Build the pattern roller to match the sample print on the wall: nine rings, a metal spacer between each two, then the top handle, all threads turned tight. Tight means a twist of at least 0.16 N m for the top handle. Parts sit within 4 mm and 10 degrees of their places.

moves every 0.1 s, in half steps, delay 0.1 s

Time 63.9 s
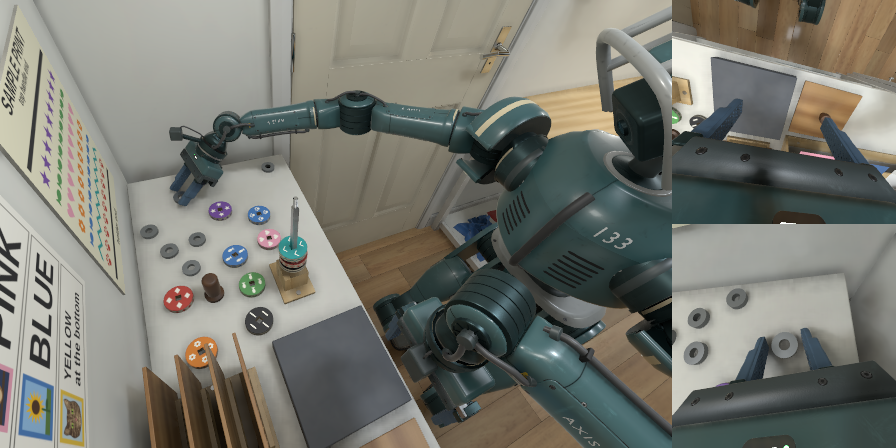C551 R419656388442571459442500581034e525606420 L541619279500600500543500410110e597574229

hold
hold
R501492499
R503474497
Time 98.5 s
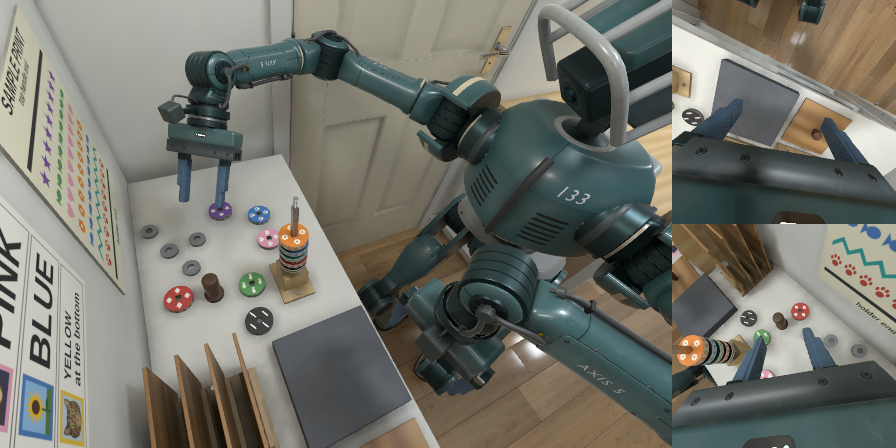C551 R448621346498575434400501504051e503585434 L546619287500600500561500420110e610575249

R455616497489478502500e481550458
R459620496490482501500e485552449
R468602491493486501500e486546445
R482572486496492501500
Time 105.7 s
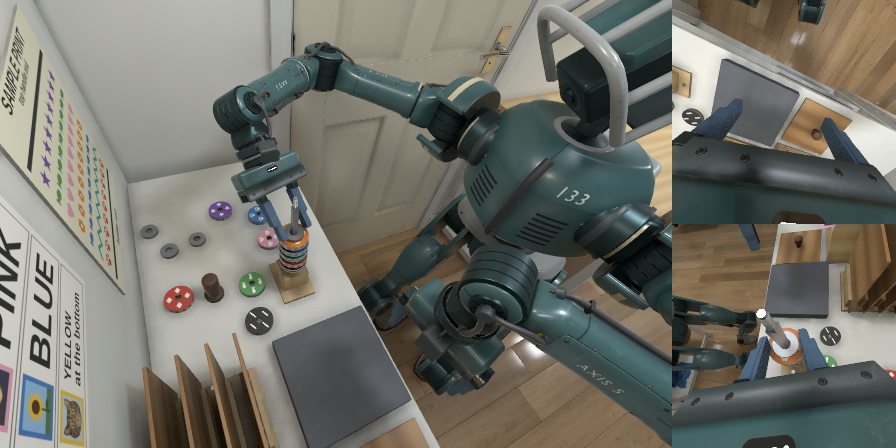C551 R494614335546571446424500435040e502587431 L546619287500600500561500420110e610575249

R471502534500500500528
R455506558500498500500
R444522576
R444548582500496500500
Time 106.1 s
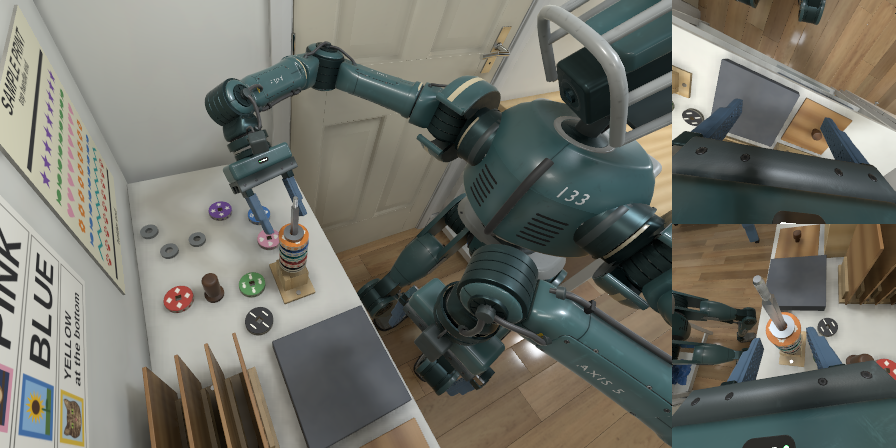C551 R487616344546571446424500435069e503589436 L546619287500600500561500420110e610575249

R450572576500494500500
R456586571500494500500
R464590561500494500500e504522510
R477592544500492500500e500520500
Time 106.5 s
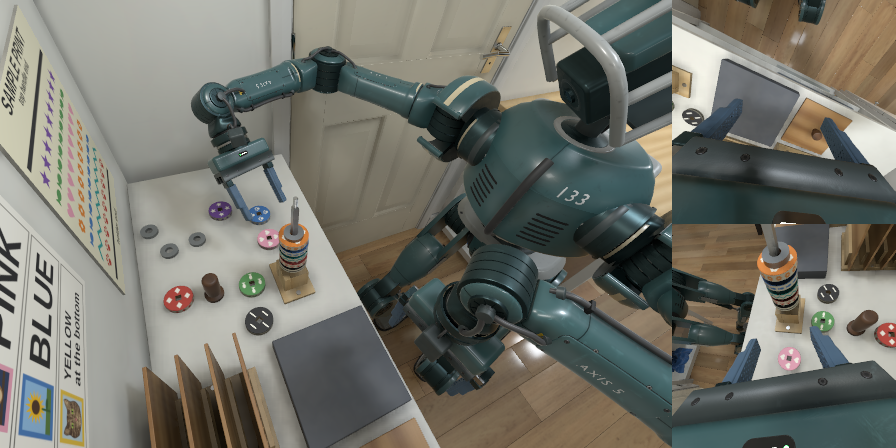C551 R477631360548571448427500432070e505594440 L546619287500600500561500420110e610575249

R489584523500492500500e500520494
R503562503
R507538493
R507516493
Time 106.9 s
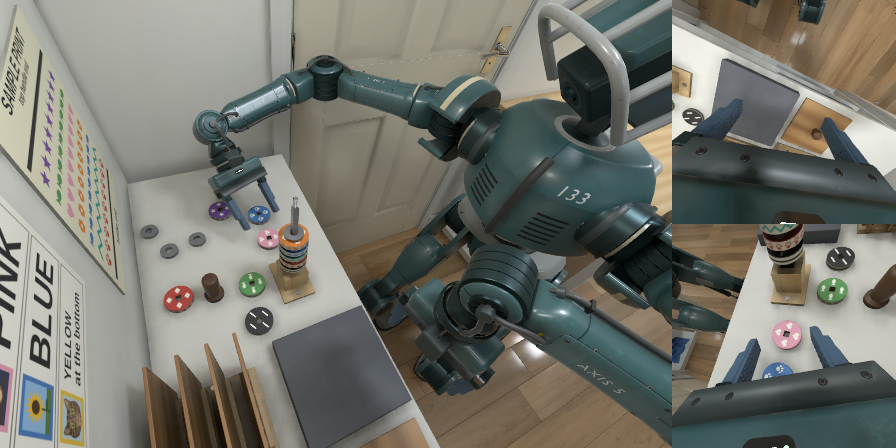C551 R475647364551570450430500429070e504598439 L546619287500600500561500420110e610574249

R503504497
hold
hold
R506510492
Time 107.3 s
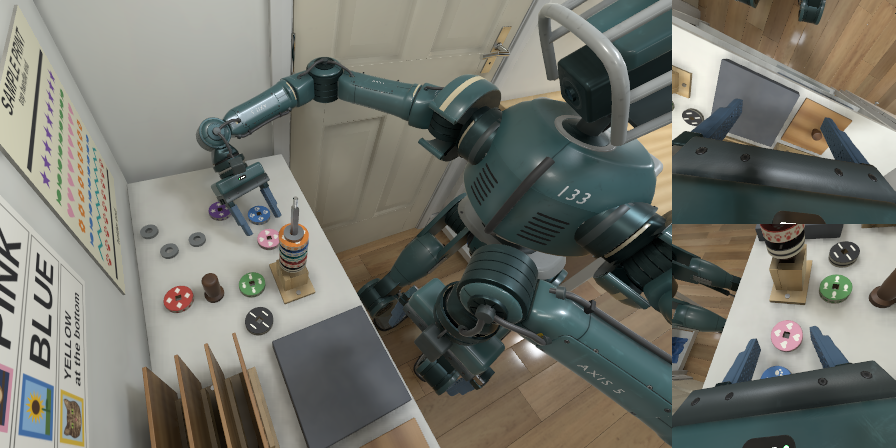C551 R476648364550571450430500429070e505598439 L546619287500600500561500420110e610574249

R511522485
R515530481
R514532482
R511526488
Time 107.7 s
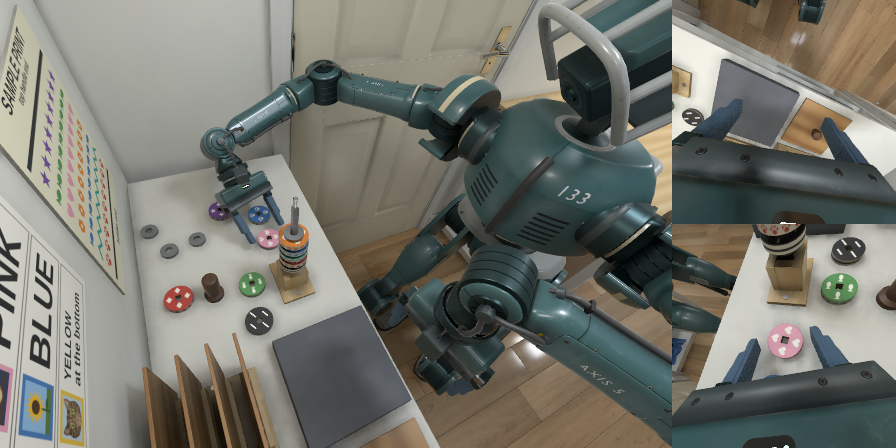C551 R479654360550571450430500429070e504600438 L546619287500600500561500420110e610574249

R506518495500500500474
R503508497
hold
R500500500
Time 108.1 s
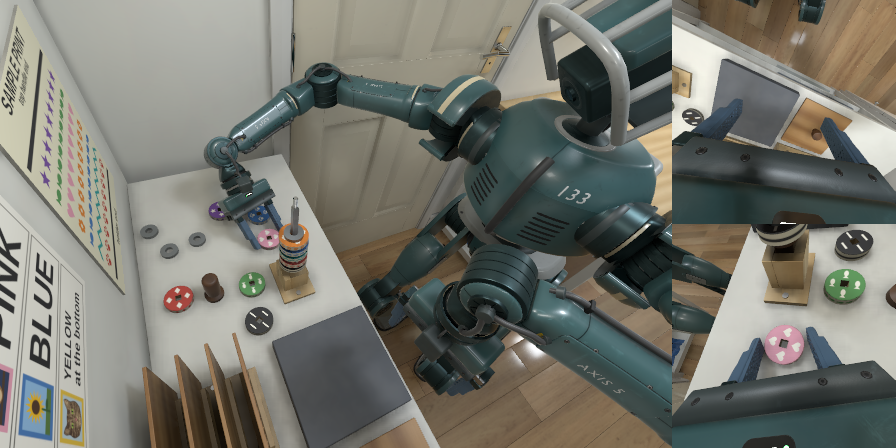C551 R479656360550571450430500429053e504601437 L546619287500600500561500420110e610574249

hold
hold
R500498500
R500482500
R497458500
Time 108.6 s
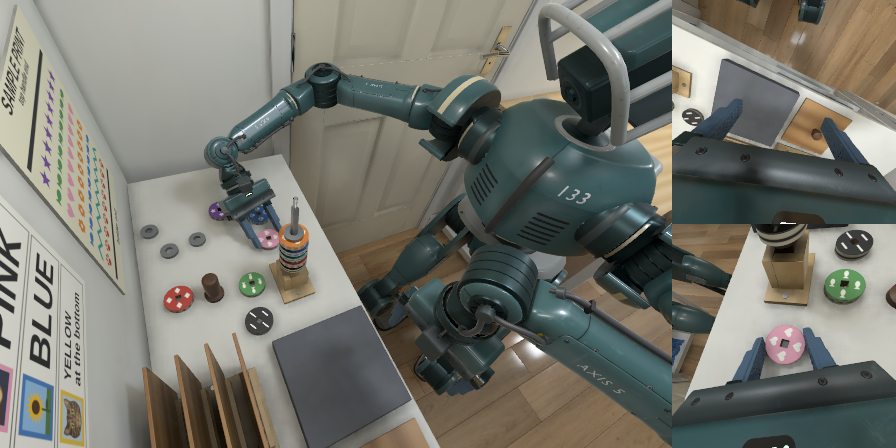C551 R479655360550571450430500429052e504600437 L546619287500600500561500420110e610574249

R495424497500498500500
R492396494500496500500
R488378489500494500500e490460485
R488374487500494500500e489458475
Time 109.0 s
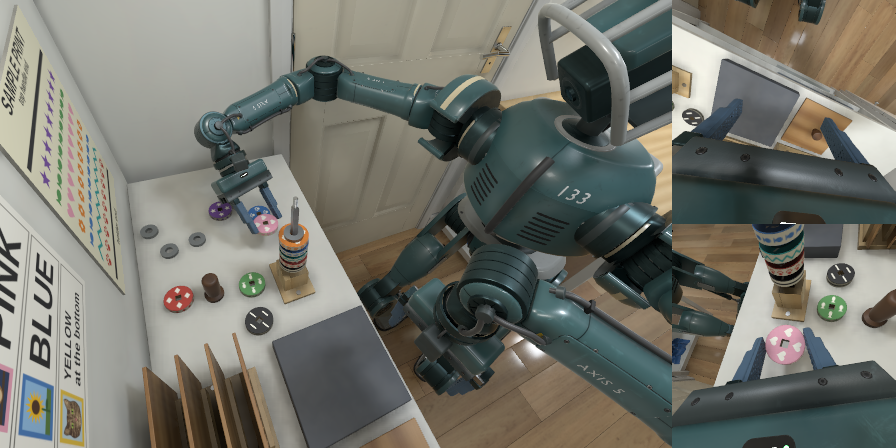C551 R478635358551571451431500427052e503594436 L546619287500600500561500420110e610575249

R491374484500494500500e490458471
R494376481500496500500e488456462
R500376473500496500500e489452454
R508378466500494500500
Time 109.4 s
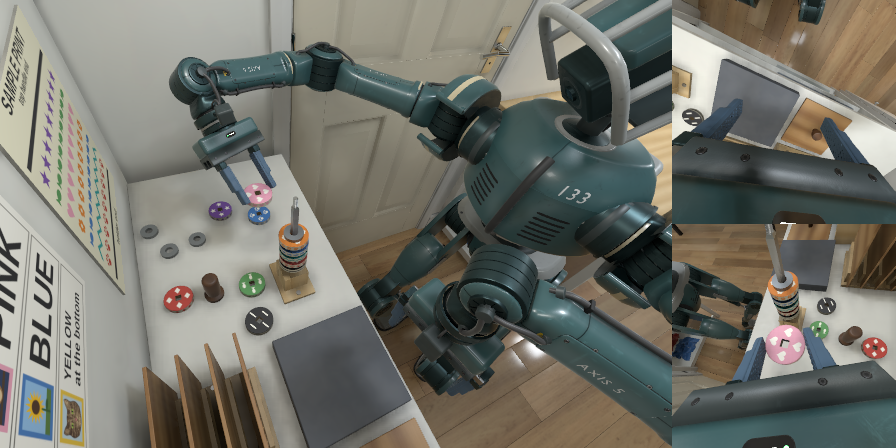C551 R476608354553571453434500425052e501585429 L546620287500600500561500420110e610575249

R520388459500494500500
R528406456500494500500
R531440462500494500500
R529474472
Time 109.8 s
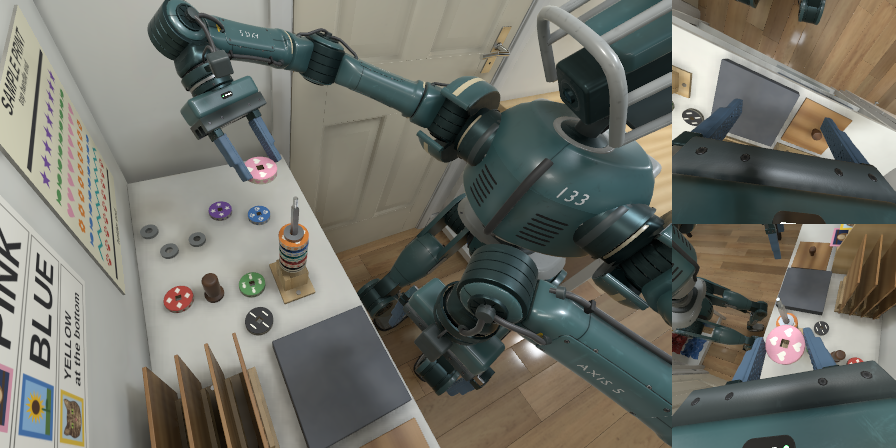C551 R481588346555571456437500422052e500577419 L546619287500600500561500420110e610575249

R518494484
hold
hold
hold
hold
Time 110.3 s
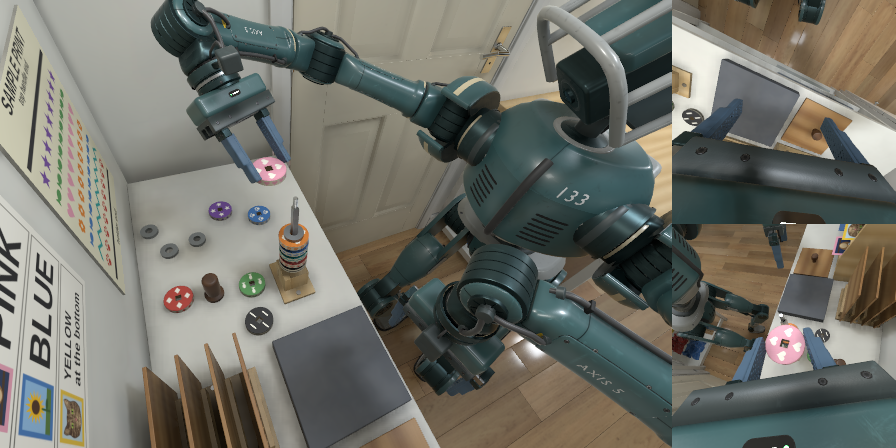C551 R484587344555571456438500422052e500576419 L546619287500600500561500420110e610575249

R518500487
R537502473
R549504465
R546506465e500494500
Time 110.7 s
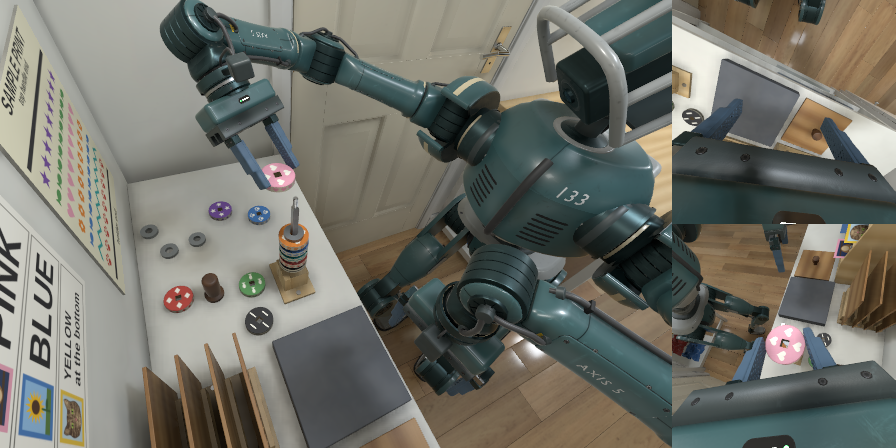C551 R490588339555571456438500422052e500577419 L546619287500600500561500420110e610575249

R534508475e501496504
R518510487
R504522496
R500534500
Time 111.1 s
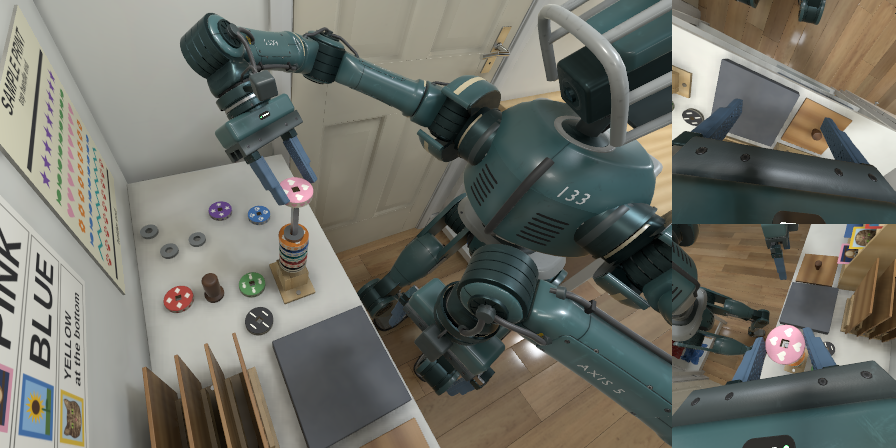C551 R495590335555571456438500422052e500577420 L546619287500600500561500420110e610575249

R500554500
R500570500
R500580500
R500576500
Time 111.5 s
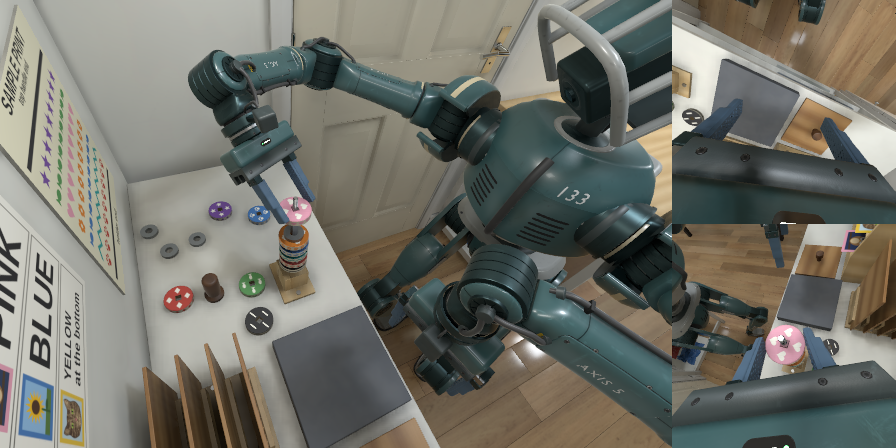C551 R495604335555571456438500422052e500583423 L546619287500600500561500420110e610575249

R500558500
R500534500
R500514500
hold
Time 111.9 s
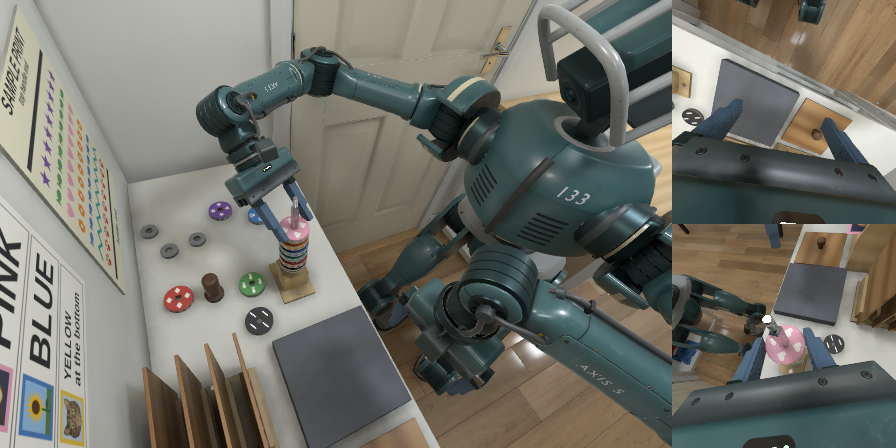C551 R495613335555571456438500422052e500587424 L546619287500600500561500420110e610575249

hold
R500502500500500500510
R500502500500500500506
hold
hold
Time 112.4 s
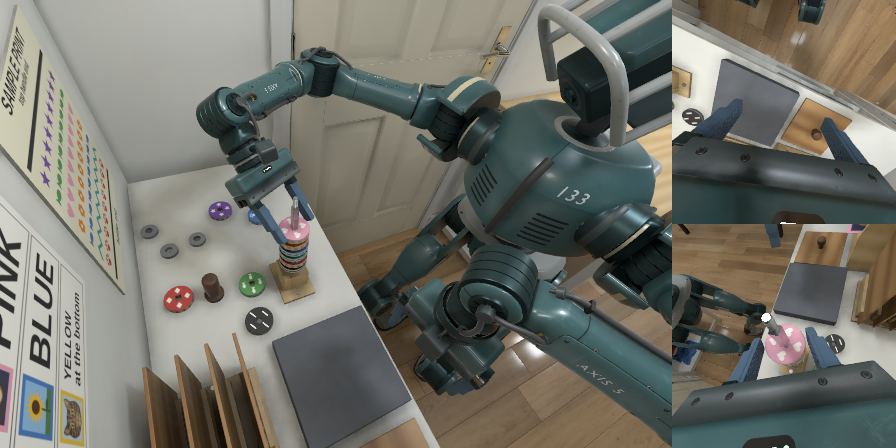C551 R495613335555571456438500422058e500587424 L546619287500600500561500420110e610575249

R497498503500500500508
R485496513
R467496526500502500490
R438502544500510500500e505494517
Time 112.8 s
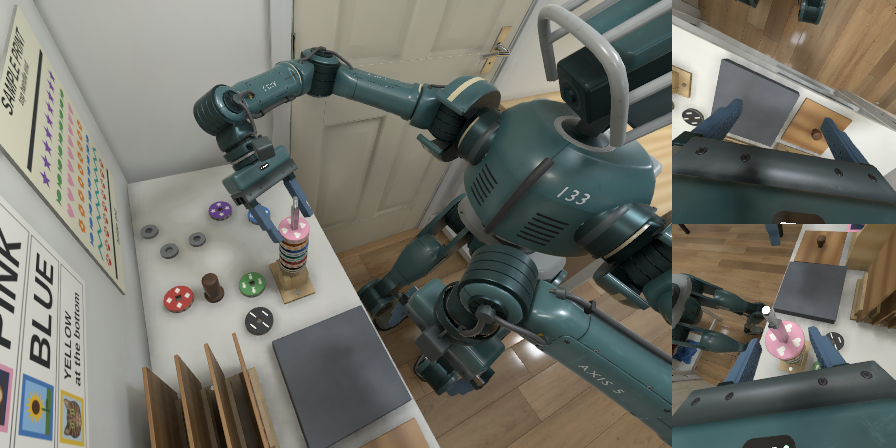C551 R490613339555571455437500423066e500587425 L546619287500600500561500420110e610575249

R413512561500520500500
R401528566500532500500
R397546564500540500500
R393558557500544500500
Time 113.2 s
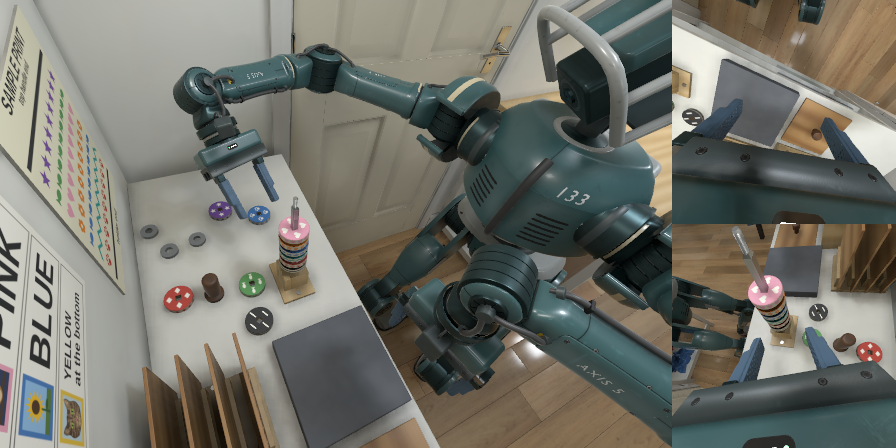C551 R469620353542570443420500441051e502589432 L546619287500600500561500420110e610575249

R393562551501548501500
R395568544501550501500
R396576539500550500500
R408582525500548500500
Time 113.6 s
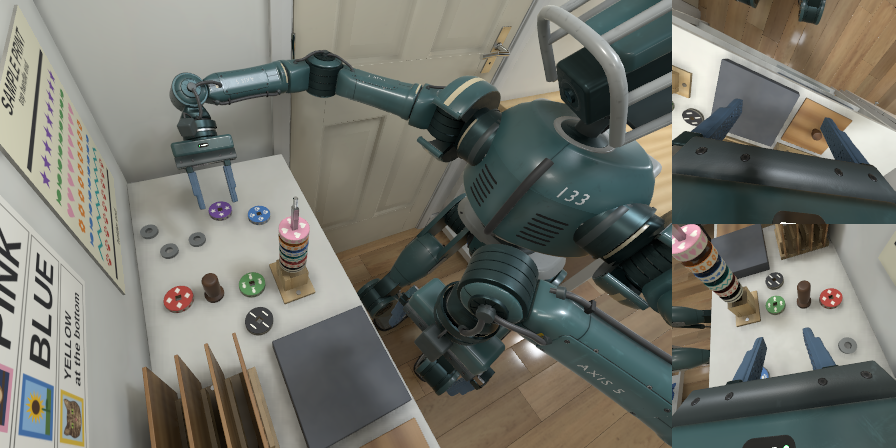C551 R446635362520570432404500472051e502594434 L546619287500600500561500420110e610575249

R423584515501544501500
R453566498501530501500
R480546486500514500500e495508486
R495524486500506500500e499502493
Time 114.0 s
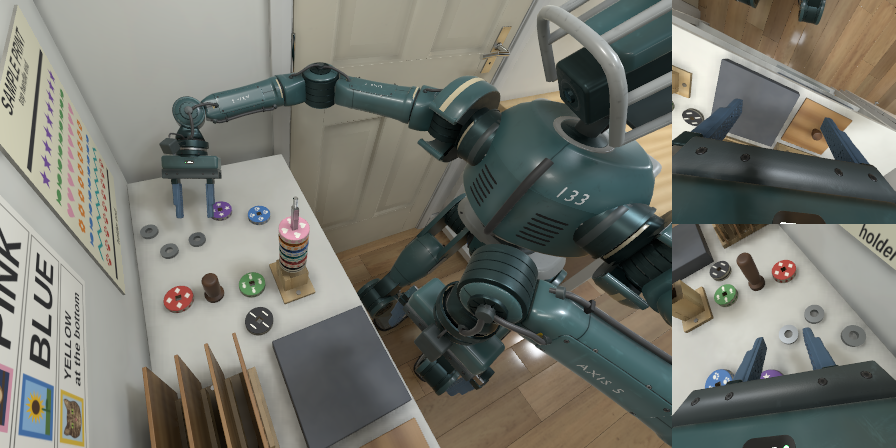C551 R438647363507571430401500490051e502598432 L546619287500600500561500420110e610575249

hold
hold
hold
R502510490
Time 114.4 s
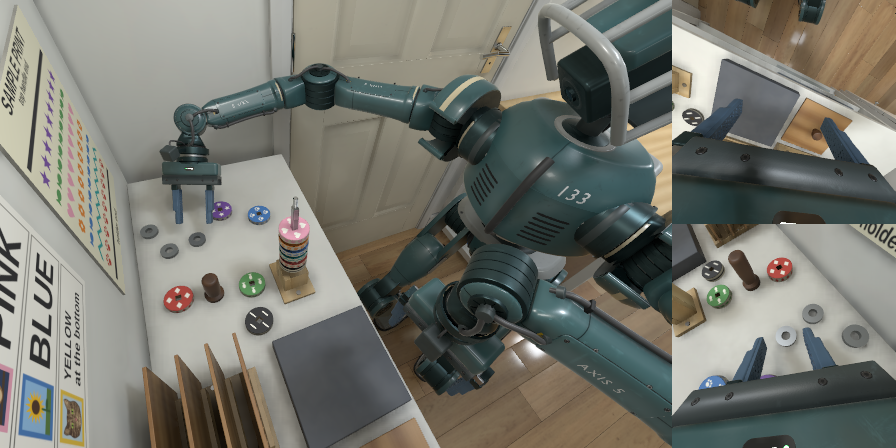C551 R438648362506571430400500491051e502599432 L546619287500600500561500420110e610575249

R501522480
R502530475
R503532476
R502526485
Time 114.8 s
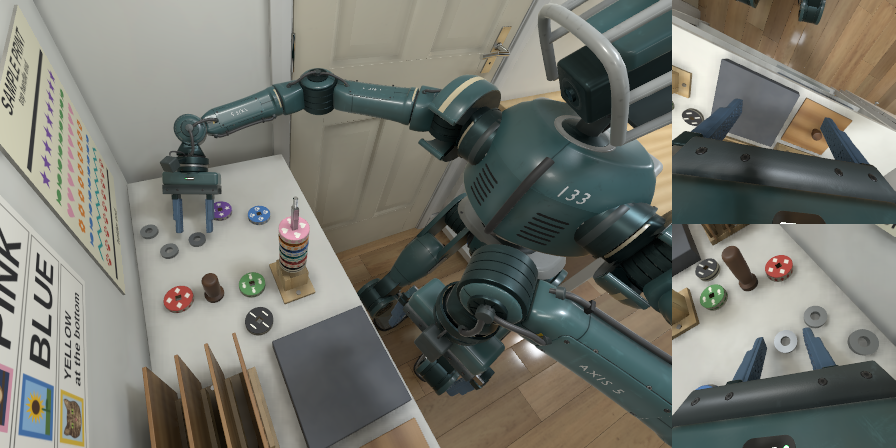C551 R438654357506571430400500491051e501601428 L546619287500600500561500420110e610575249

R501518492500500500474
R500510497
hold
hold
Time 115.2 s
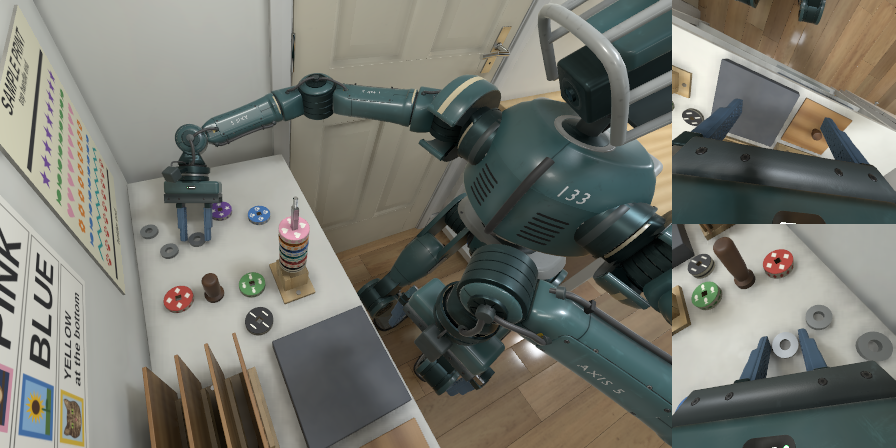C551 R438656356506571430400500491035e501602427 L546619287500600500561500420110e610575249

hold
hold
R500496500
R501482499500498500500
R504462499500496500500
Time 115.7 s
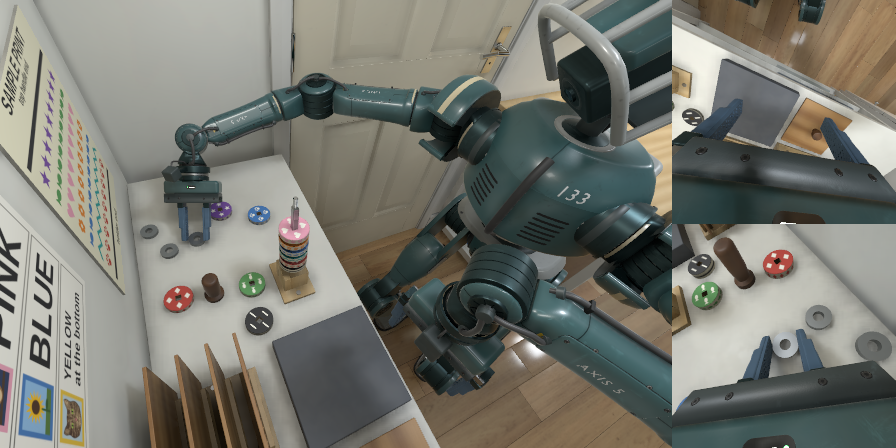C551 R439654356507571430400500490034e501602427 L546619287500600500561500420110e610575249

R521430497500492500500
R541406496500486500500
R558394494500480500500
R566394493500476500500
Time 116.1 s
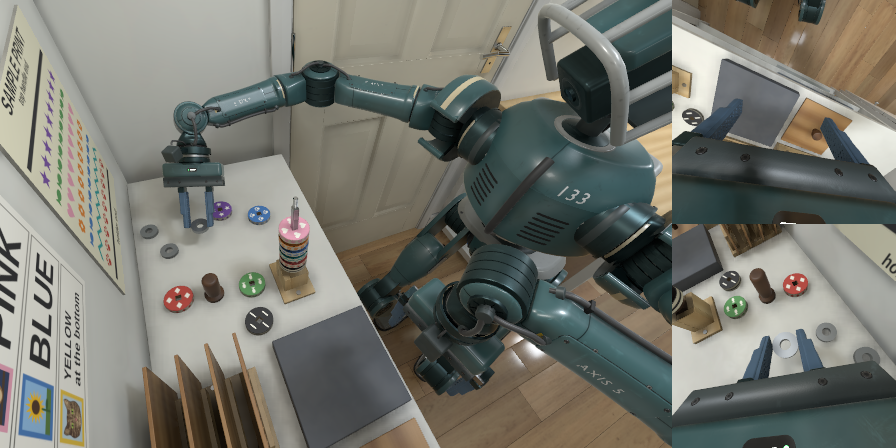C551 R446637355513571431402500481034e502595433 L546619287500600500561500420110e610575249

R570394489500476500500e509460522 Le499500501
R573396489501476499500e506460513
R574396488500474497500
R577398485499472499500
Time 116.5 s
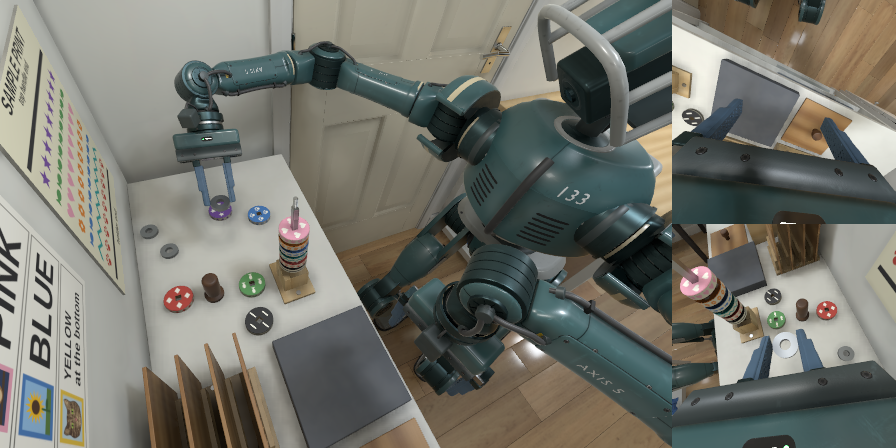C551 R464611352527571435408500462034e504587437 L546619287500600500561500420110e610575249

R579402481500470500500
R579404478500468500500
R578412474500466500500
R576426471499470499500
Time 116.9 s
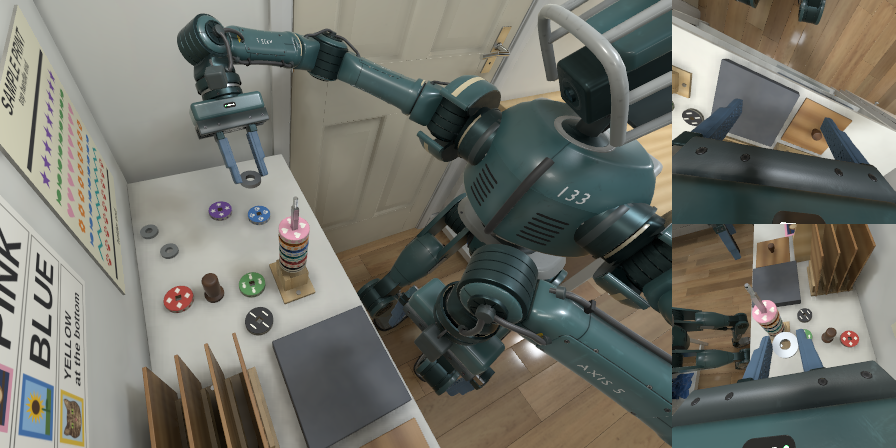C551 R481592347541571443419500441034e503581433 L546619287500600500561500420110e610575249

R561452470499478499500e496474474
R538478474500488500500
R517494483
R505500493
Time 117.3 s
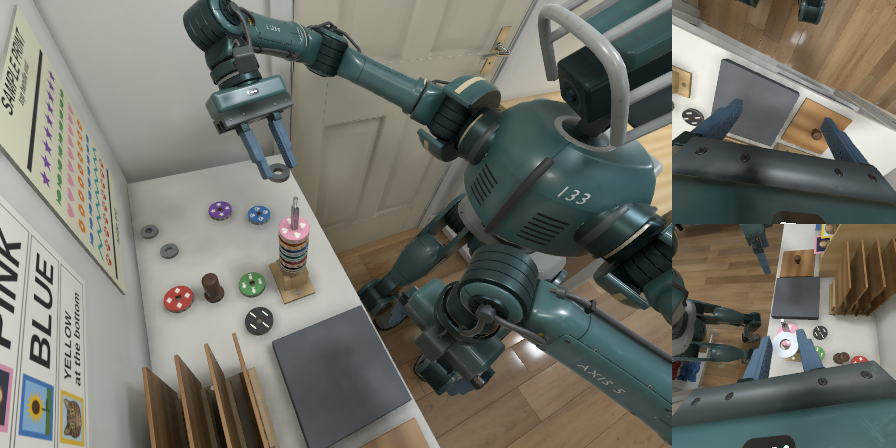C551 R488587343546571446424500435034e502577428 L546619287500600500561500420110e610574249

hold
hold
R511502488
R521502476
R529504466
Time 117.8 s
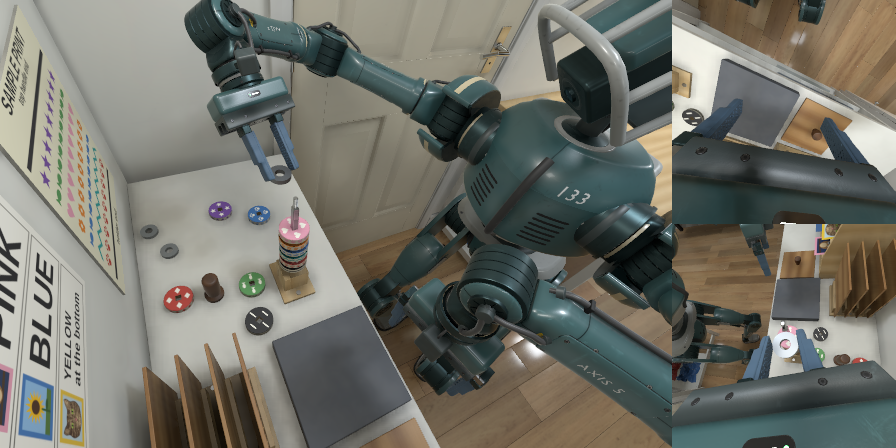C551 R490587340546571446424500435034e502577428 L546619287500600500561500420110e610575249

R528506468
R520510477
R511512488
R504518496
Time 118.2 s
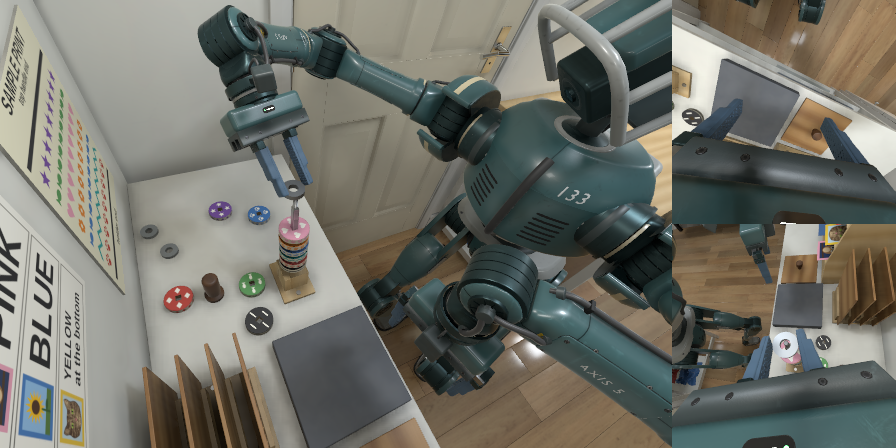C551 R494589335546571446424500435034e501578426 L546619287500600500561500420110e610575249

R501528499
R500546500
R499562501
R499570501
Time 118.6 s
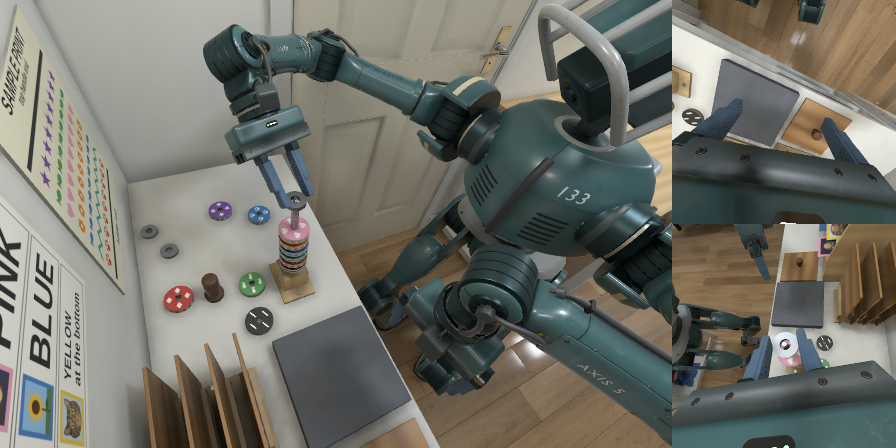C551 R495597335546571446424500435034e501581428 L546619287500600500561500420110e610575249

R500568500e502522514
R500550500e501510507
R500528500
R500512500
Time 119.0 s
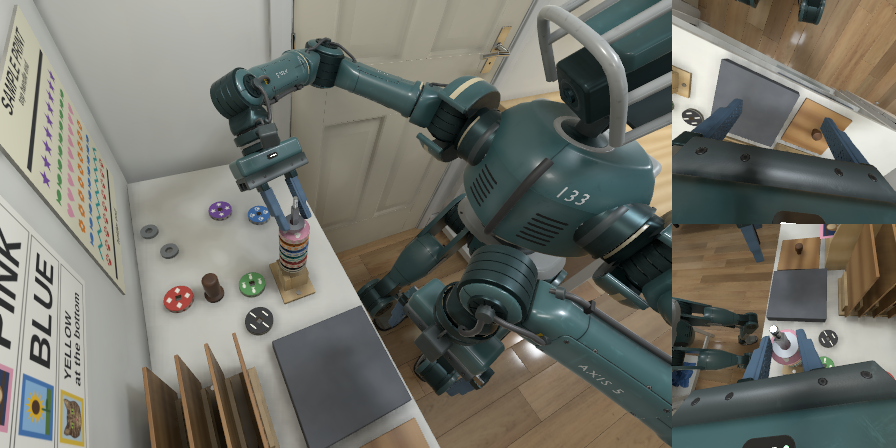C551 R495609335546571446424500435034e502585430 L546619287500600500561500420110e610575249

hold
hold
R500502500501500499510
R500502500501500499507
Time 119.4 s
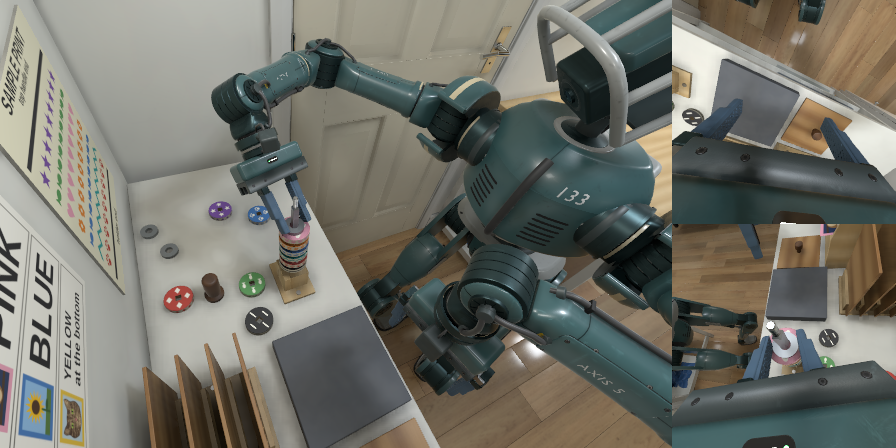C551 R495610335546571446424500435035e502585430 L546619287500600500561500420110e610575249

R500500500500500500500
hold
R494498508500500500507
R483496520
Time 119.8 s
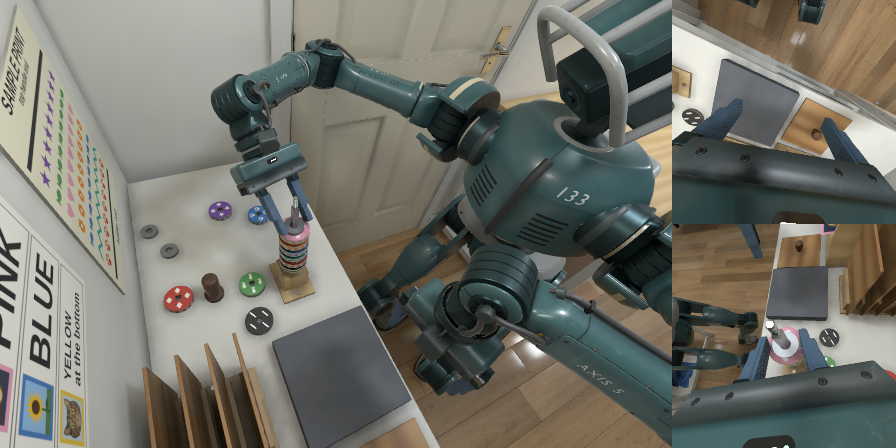C551 R494610335546571446424500435041e502585430 L546619287500600500561500420110e610575249

R464498537500502500521
R443506553
R429530549500506500500
R423562533500510500500
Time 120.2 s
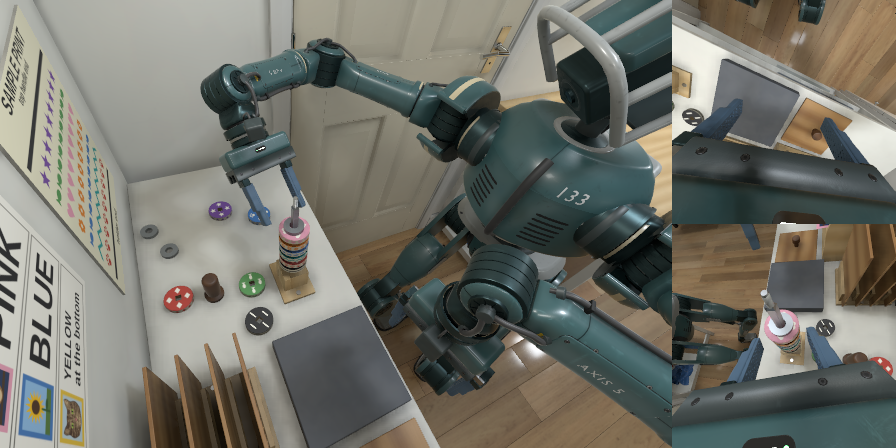C551 R483612345545571445422500437062e503587434 L546619287500600500561500420110e610575249

R429592507500514500500
R445606480500514500500
R464612460500514500500e488528468
R483608448500514500500
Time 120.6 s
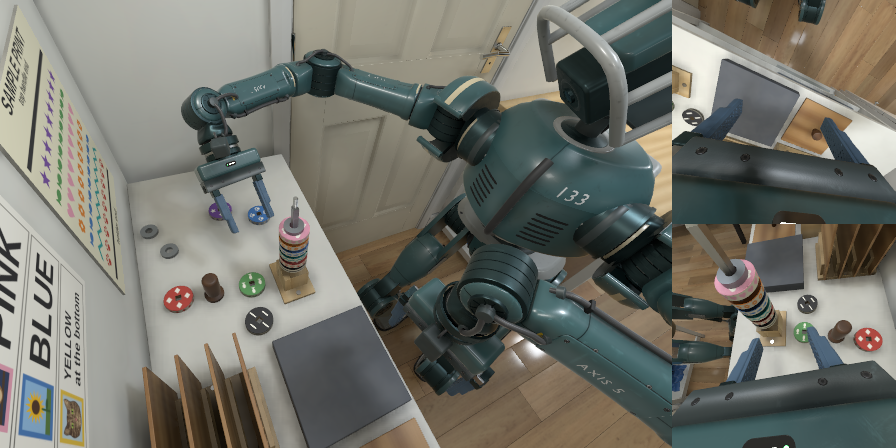C551 R471633342540571441417501445062e501593429 L546619287500600500561500420110e610575249

R496590453500512500500
R506562465
R507534481
R505514490
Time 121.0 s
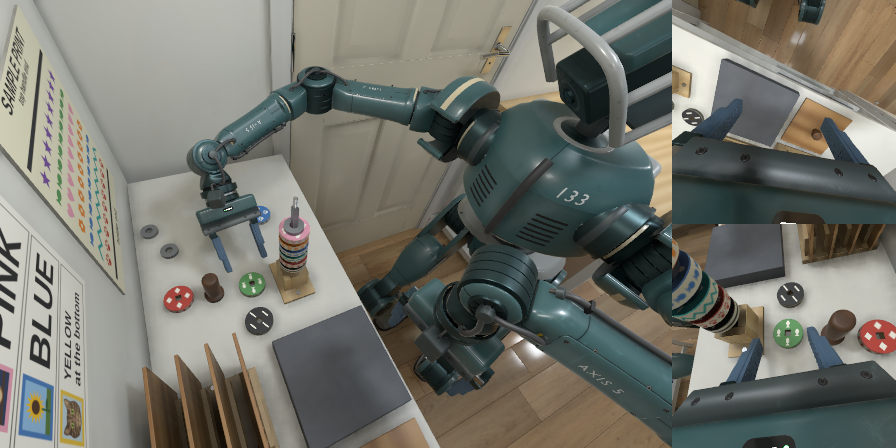C551 R471648335537570439414501449062e500598424 L546619287500600500561500420110e610575249

hold
hold
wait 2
R503510492
R508522482500502500500
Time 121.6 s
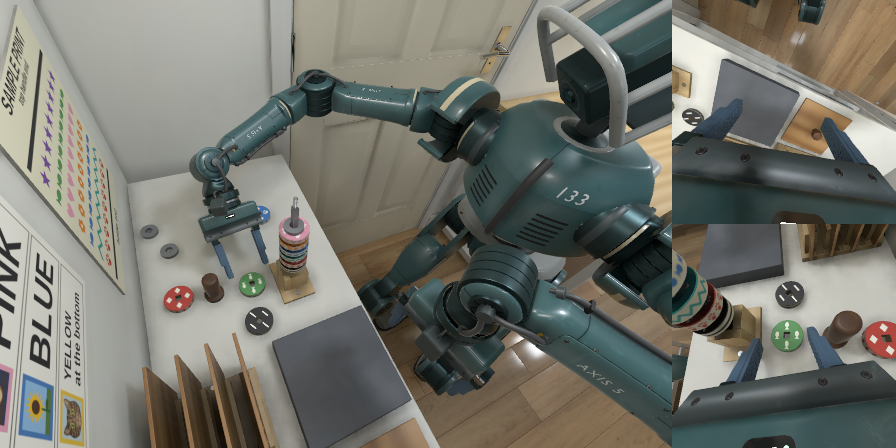C551 R471648334536571439414501449062e500599423 L546619287500600500561500420110e610575249

R510532478
R511532479
R508526485
R502516493500500503481
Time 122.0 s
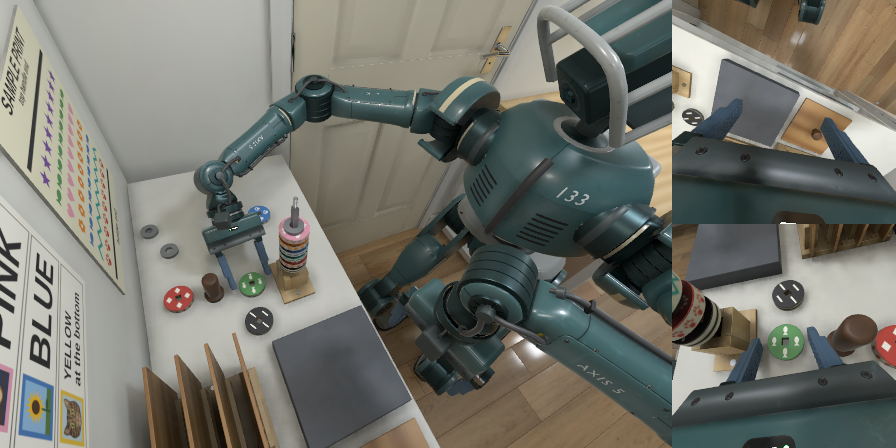C551 R474654330536571439414501450062e499602421 L546619287500600500561500420110e610575249

R500510497
R501504499500500500500
hold
R500498500
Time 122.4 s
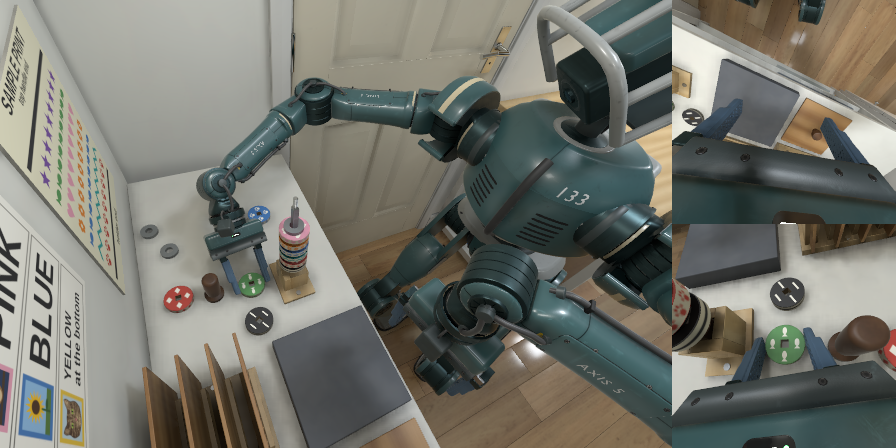C551 R474656329535571439414500450052e499602421 L546619287500600500561500420110e610575249

R500484503
R498464507
R491438526
R481420548
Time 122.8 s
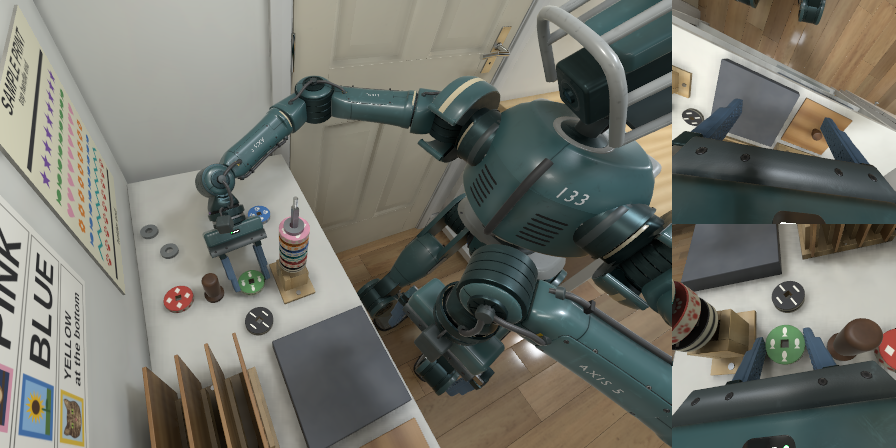C551 R474651331536571439414500450052e499599423 L546619287500600500561500420110e610575249

R479410567500498500500
R478408572
R484400567500496500500e512460535
R495394558
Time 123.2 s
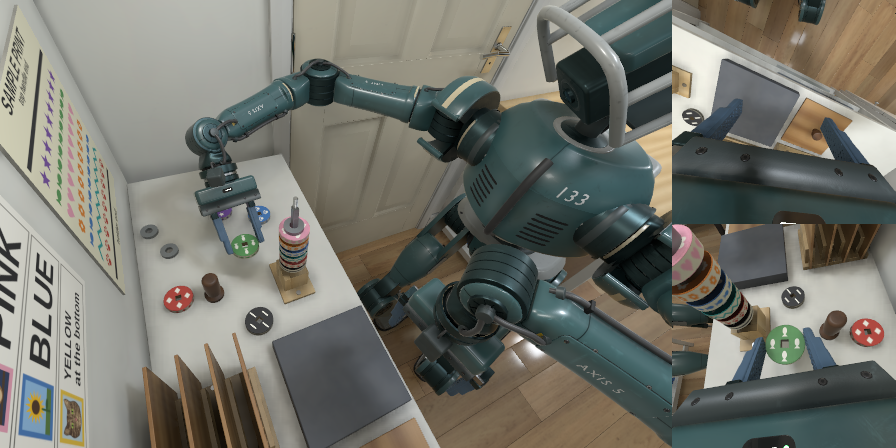C551 R469629346536571439414500449052e502592432 L546619287500600500561500420110e610575249

R507390542500494500500
R519384528500492500500
R532386512501492499500
R544390499501492499500
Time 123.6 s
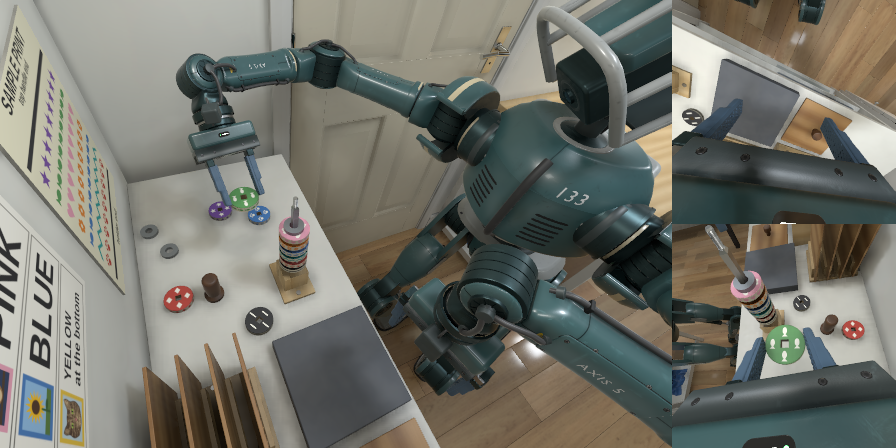C551 R471608353538571441416500446052e503585435 L546619287500600500561500420110e610575249

R556402485500492500500
R561420473500494500500e504470496
R550452469e502476493
R534480472
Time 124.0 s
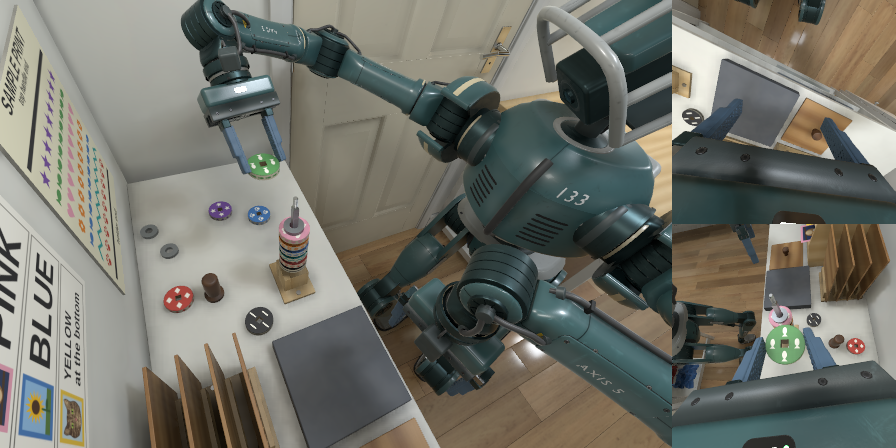C551 R483588349541571443419500442052e504578434 L546619287500600500560500420110e610575249

R515494484
hold
R500500500
R500502500
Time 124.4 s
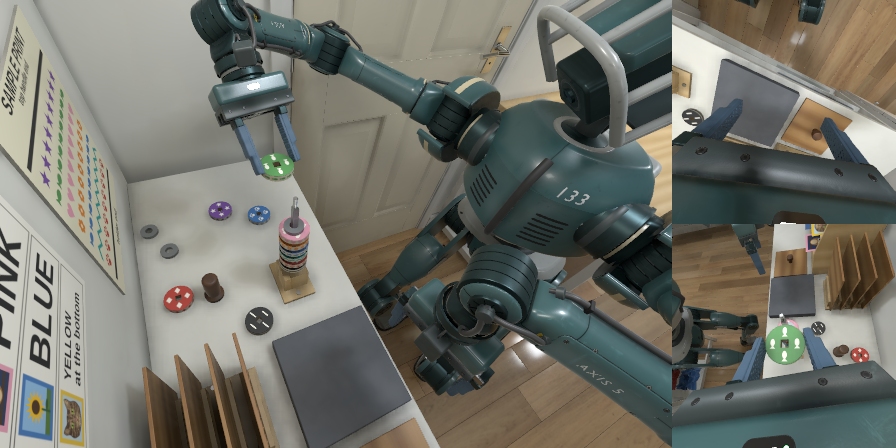C551 R486587346541571443419500442052e504578433 L546619287500600500561500420110e610575249

R502502496
R513502481
R525502465
R534504454
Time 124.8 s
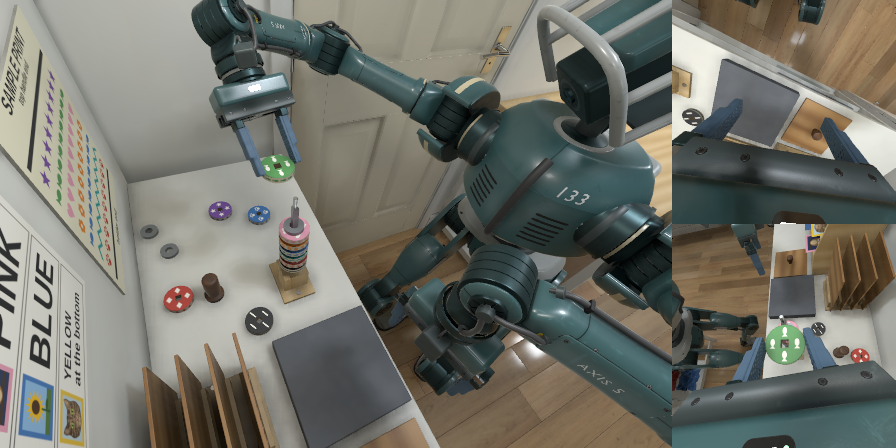C551 R489588342541571443419500442052e503578431 L546619287500600500561500420110e610575249

R534506454
R525508465
R513510481
R505518493
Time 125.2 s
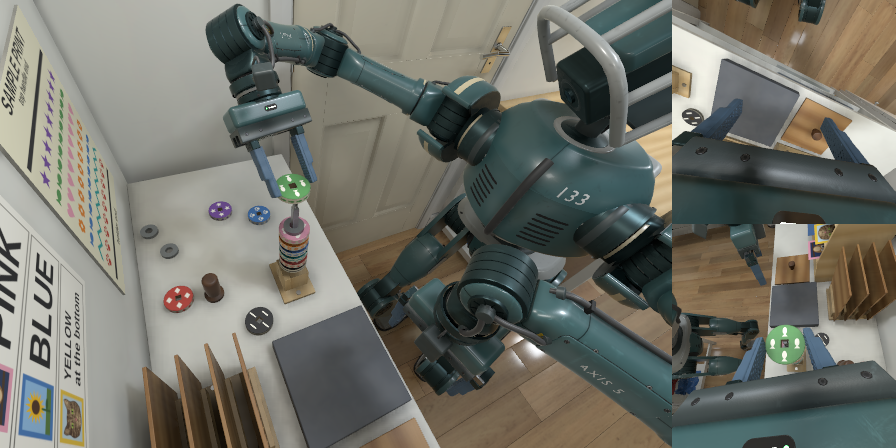C551 R494589335541571443419500442052e502578428 L546619287500600500561500420110e610575249

R501526499
R500542500
R499556501
R500564503e501516513
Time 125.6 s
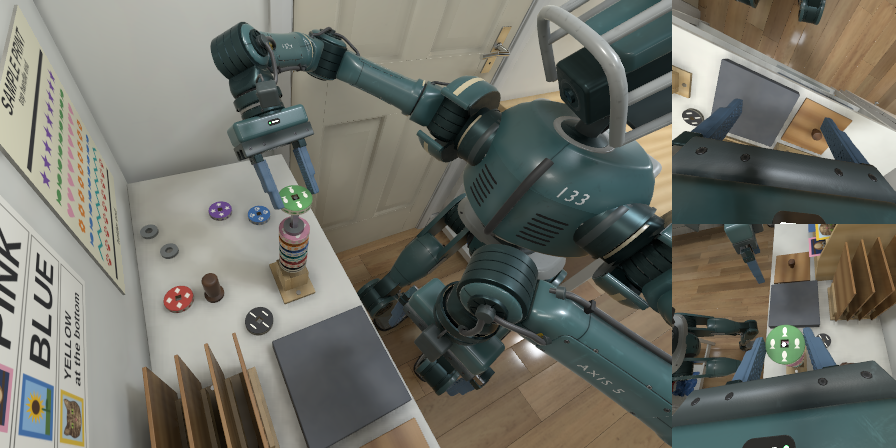C551 R494596334541571443419500442052e502581430 L546619287500600500561500420110e610575249

R500560500
R500544500
R500528500
R500512500
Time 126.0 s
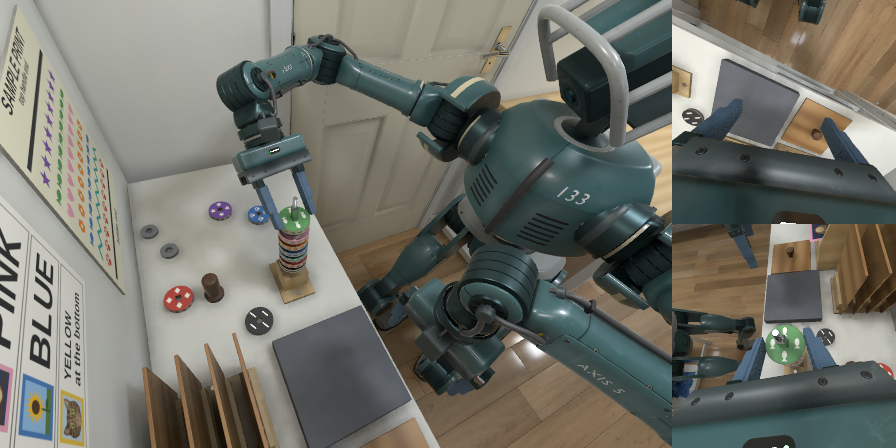C551 R494607335541571443419500442052e502584432 L546619287500600500561500420110e610575249

R500504500
hold
hold
R500500500
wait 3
R500500500500500500510
R500500500500500500507
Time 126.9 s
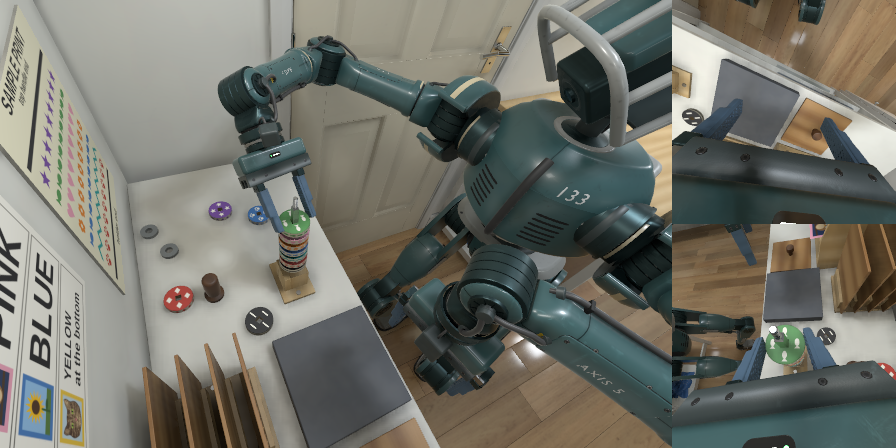C551 R494608335541571443419500442053e502584432 L546619287500600500561500420110e610575249

hold
hold
R496500504500500500507
R486498518
